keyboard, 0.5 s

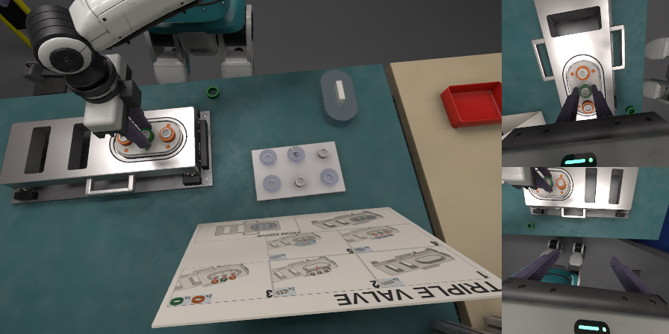R -400 357 461, 0 100 0, -100 0 2, 128. L -244 519 259, 0 100 0, -8 0 100, 31. Base. Camera 1476, -3 94 33, 100 4 0

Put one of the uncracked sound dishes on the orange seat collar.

L> w1 z16
